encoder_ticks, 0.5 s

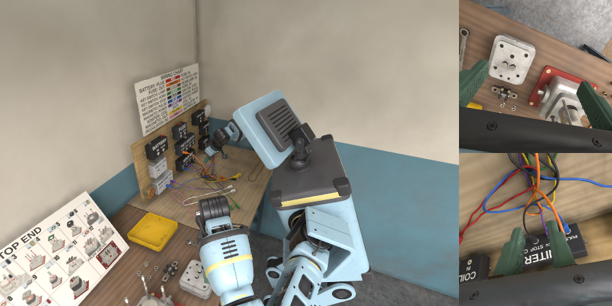R joints 134 59 -107 110 72 -77 76, 564 -341 129, 43 -17 -89, 37 93 0, 29. L joints 131 75 -74 130 113 -110 60, 340 335 229, 0 0 -100, -1 100 0, 110. Torso joints 409. Base. Camera 225 748 870, 16 -84 -52, -98 -21 4
3574,2714,826,3299,2862,1174,2908,29,3537,2902,1204,3525,3332,797,2728,110,409,0,0,2048

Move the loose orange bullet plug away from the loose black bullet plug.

3541,2801,770,3524,2759,1108,3173,29,3537,2902,1204,3525,3332,796,2729,110,409,0,0,2048
